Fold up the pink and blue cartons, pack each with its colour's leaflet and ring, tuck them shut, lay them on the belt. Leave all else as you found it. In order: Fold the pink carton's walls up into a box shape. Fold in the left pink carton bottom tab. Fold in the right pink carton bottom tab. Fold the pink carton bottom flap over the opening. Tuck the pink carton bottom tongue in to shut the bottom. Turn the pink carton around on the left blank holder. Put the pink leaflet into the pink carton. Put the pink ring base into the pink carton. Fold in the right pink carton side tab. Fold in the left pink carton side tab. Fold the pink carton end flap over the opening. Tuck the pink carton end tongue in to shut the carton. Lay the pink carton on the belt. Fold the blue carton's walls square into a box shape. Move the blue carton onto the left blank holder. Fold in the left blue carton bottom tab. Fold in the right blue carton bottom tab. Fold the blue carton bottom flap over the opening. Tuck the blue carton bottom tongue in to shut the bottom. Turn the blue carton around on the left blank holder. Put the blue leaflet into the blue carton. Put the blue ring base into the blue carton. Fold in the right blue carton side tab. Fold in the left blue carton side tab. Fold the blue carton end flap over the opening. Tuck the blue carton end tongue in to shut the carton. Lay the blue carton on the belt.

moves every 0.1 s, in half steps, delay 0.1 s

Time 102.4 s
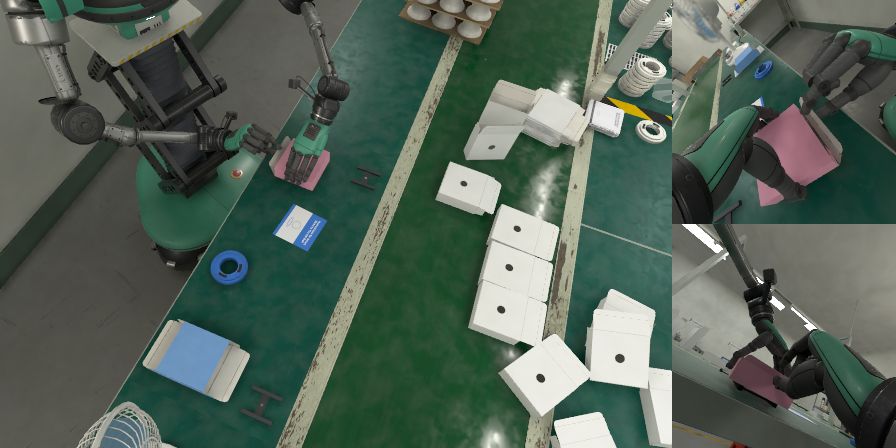C560 R474746447589527463525404489005t515533625i516562626m506544575r491540566l479539560e362710435 L492751442493600497547506588096t515516620i521387621m505391623r488393621l472396602e486691542

R502500501501500503500t501507498i501494498m500500497r500500498l500500498 L500506500500500500500
Rt501512496i502489496r500500497l500500497
R501500498500500500500m500500497
Ri501494498m500500497r500500497l501500497
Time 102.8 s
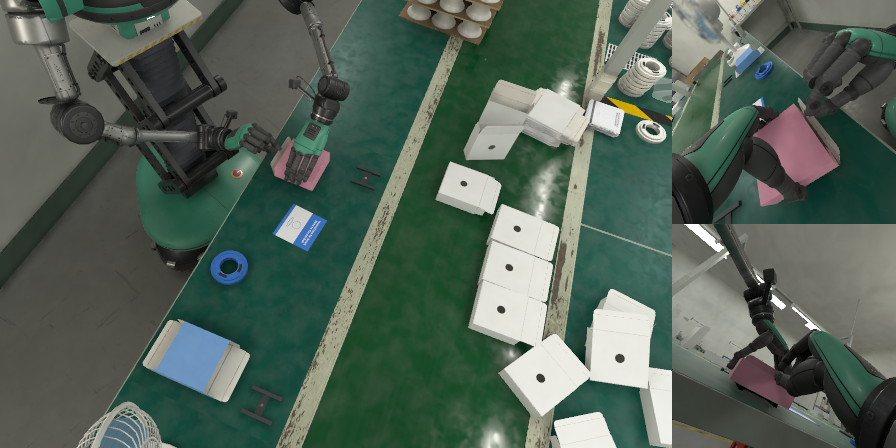C560 R474746447588528463526404489000t516541623i517554624m506544572r491540564l479539558e362710435 L493751442493600496547507588096t515516620i521387621m505391623r488393621l472396602e486692542

Rt500500501i500501500m500500497r500500497
Rt500493502i499506502m500500504r499500503l500500503
Rt500497501i499504502m500499504
Rt500495501i499504502
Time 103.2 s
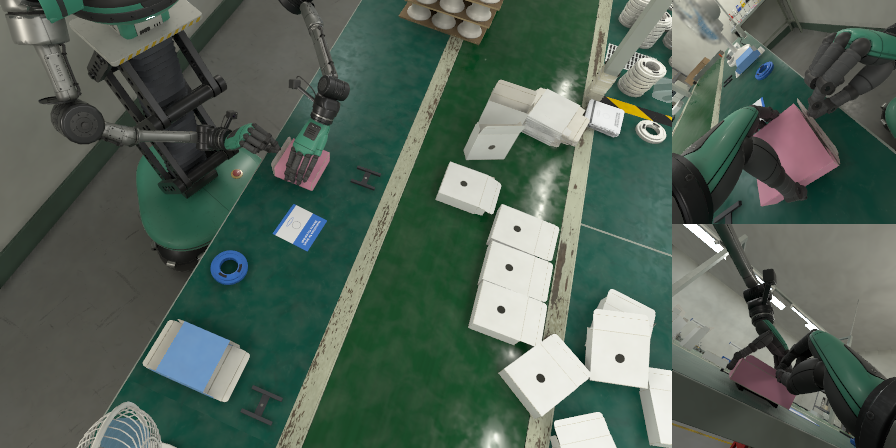C560 R474746448589528463526404489000t515541623i517553623m506544570r490540562l479539556e362710435 L493751442493600496547507588096t515516620i521387621m505391623r488393621l472396602e486692542

R501500498m500500501
hold
hold
hold
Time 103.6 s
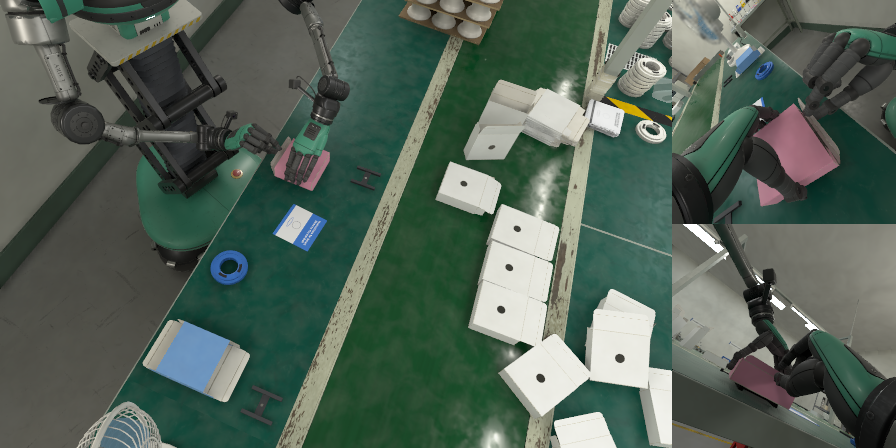C560 R474746447589528463526404489000t515537624i516557625m506543574r490540566l479539559e362710435 L493751442493600496547507588096t515516620i521387621m505391623r488393621l472396602e486692542

hold
hold
R508494498493500487500
R515488497489500475500
R519488495491500479500
